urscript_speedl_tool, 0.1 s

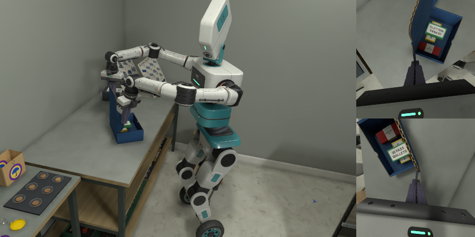R -352 686 1543, 0 100 5, -99 -1 15, 2. L -229 692 1251, -22 96 16, 61 1 79, 2. Base. Camera 1663, 4 46 89, 100 -9 0

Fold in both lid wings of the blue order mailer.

speedl(in_tool([-0.005, -0.069, 0.002, -0.05, 0.09, 1.03]), a=5) # right
rq_move(255) # right
speedl(in_tool([-0.006, 0.076, 0.001, 0.37, 0.09, -0.96]), a=5) # left
rq_move(254) # left
set_base([0.000, 0.000, 0.00])
